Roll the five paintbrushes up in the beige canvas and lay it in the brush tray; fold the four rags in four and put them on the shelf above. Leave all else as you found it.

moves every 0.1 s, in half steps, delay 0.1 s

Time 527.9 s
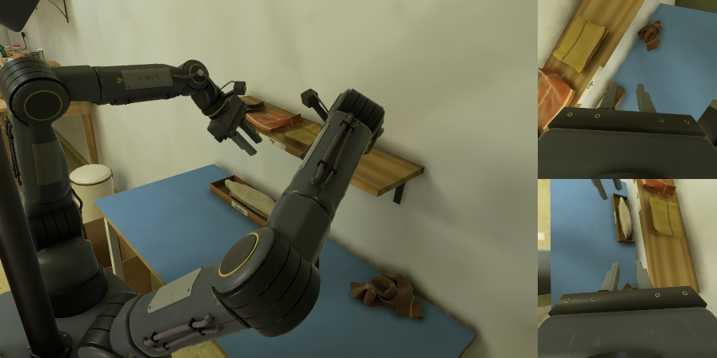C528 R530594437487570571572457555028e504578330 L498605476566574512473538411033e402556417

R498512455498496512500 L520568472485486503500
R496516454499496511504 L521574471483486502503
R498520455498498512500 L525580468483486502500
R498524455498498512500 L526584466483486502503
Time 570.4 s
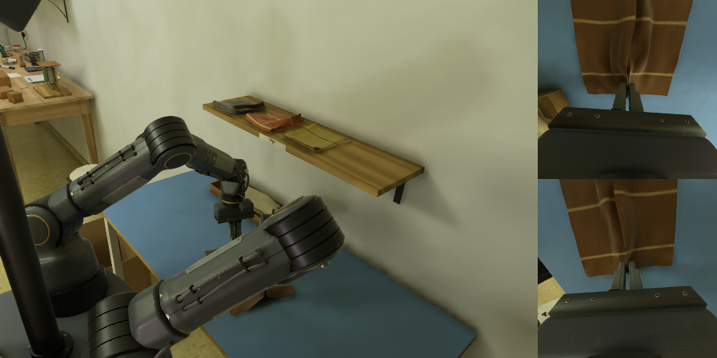C528 R507689440493598518593499538006e517586366 L484689490507599485407501463003e451587441

R491460479497504501500 L500460484503504502500
R490464476500504500500 L503464483503504502500
R490464474500504500500 L507464483503504502500
R489468471498506499500 L507466483504504500500
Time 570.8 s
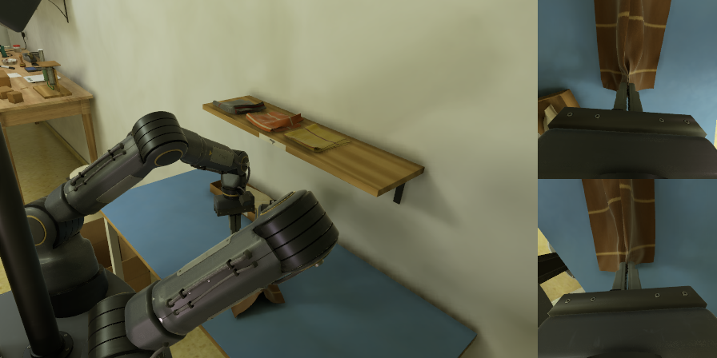C528 R506681436494598517594500535003e513581359 L484682487505599488406500465003e448583435

R488468468498514499500 L513466482506514501500
R484468463498522499500 L520468477506524501500
R481468457499526502500 L527470472506528501500
R479468452499528502500 L534470464506528501500
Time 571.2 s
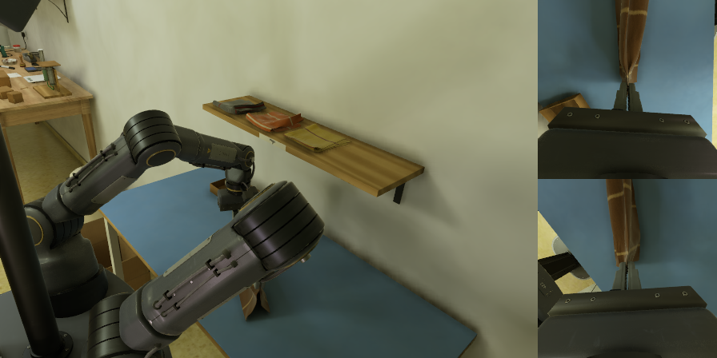C528 R504675430496598517596500528003e506574353 L487674483503600491404500472003e446581430

R480472450498530499500 L540472458509528500500
R482476451498530499500 L544476458507528499500
R483482456497528501500 L545482456506528501500
R487488463497528501500 L544490458506528501500
